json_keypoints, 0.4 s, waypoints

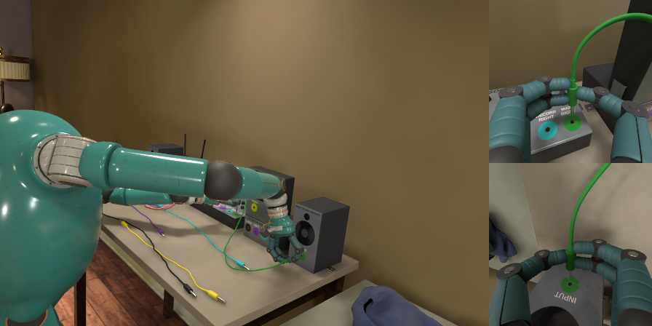R 564 -436 34, 11 -31 -94, -6 95 -32, 6, tips 0 -12 128, 12 11 129, -12 11 130. L 658 -82 115, 95 -29 -12, -30 -95 -7, 6, tips 0 15 129, 12 -8 130, -12 -8 131. Base. Camera -238 -1085 554, 66 72 -22, 75 -65 9
{"right": {"points": [550.9, -399.3, 147.0, 565.1, -448.4, 37.7, 563.5, -424.3, 29.6], "thumb": [0.0, -11.7, 128.3], "index": [11.5, 10.7, 129.4], "middle": [-11.5, 11.2, 130.0]}, "left": {"points": [544.1, -47.0, 129.6, 654.2, -94.1, 114.3, 661.9, -69.6, 116.2], "thumb": [0.0, 14.6, 128.8], "index": [11.5, -8.0, 130.2], "middle": [-11.5, -8.4, 130.8]}, "base": [0.0, 0.0, 0.000]}

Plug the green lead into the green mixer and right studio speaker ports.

{"right": {"points": [563.4, -401.6, 146.8, 578.8, -447.1, 36.4, 577.5, -428.1, 30.2], "thumb": [0.0, 3.7, 118.0], "index": [11.5, -2.1, 121.9], "middle": [-11.5, -3.7, 121.7]}, "left": {"points": [543.1, -46.5, 114.3, 653.7, -90.9, 97.3, 659.8, -71.9, 98.6], "thumb": [0.0, -1.8, 118.1], "index": [11.5, 6.9, 119.2], "middle": [-11.5, 6.0, 122.1]}, "base": [0.2, 0.1, 0.000]}
